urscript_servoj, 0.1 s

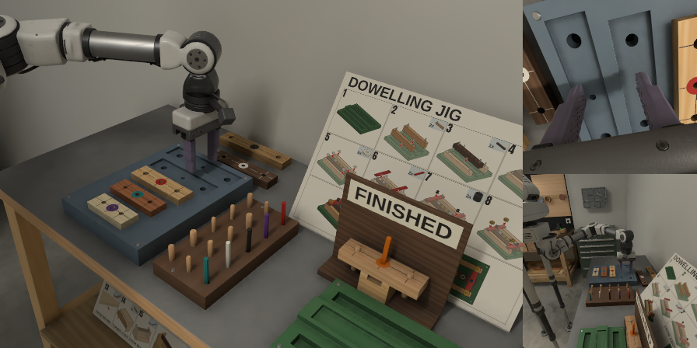R joints -37 104 88 100 76 90 32, 728 -128 43, -1 0 -100, -99 11 1, 52. Torso joints 581. Base. Camera 43 -670 571, 73 43 -54, 53 -84 5
servoj([-0.6398, 1.8093, 1.5306, 1.7505, 1.3182, 1.5732, 0.5642])
rq_move(135)
set_torso([0.581])
set_base([0.000, 0.000, 0.0000])

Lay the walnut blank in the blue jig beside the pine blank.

servoj([-0.5088, 1.7902, 1.5777, 1.5310, 1.3481, 1.5853, 0.6494])
set_base([0.000, 0.000, 0.0001])
